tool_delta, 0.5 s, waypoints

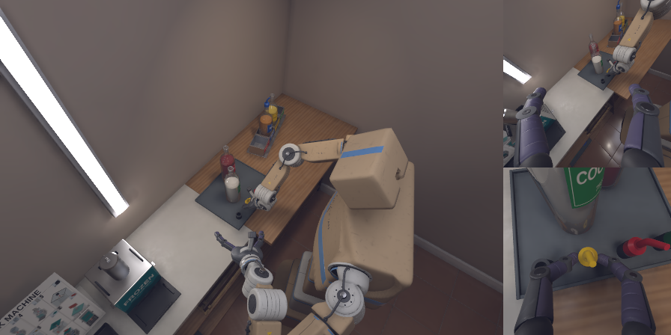R -19 1342 791, -38 81 45, 77 0 64, 26, tips 0 -20 146, 0 22 147. L -40 910 415, -23 53 81, 97 23 12, 126, tips 0 75 146, 0 -74 147. Base. Camera 1397, 0 80 61, 100 0 0

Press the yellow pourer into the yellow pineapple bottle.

R522501473500500500481t500539476i500447460 L500500500500500500500 B500500500
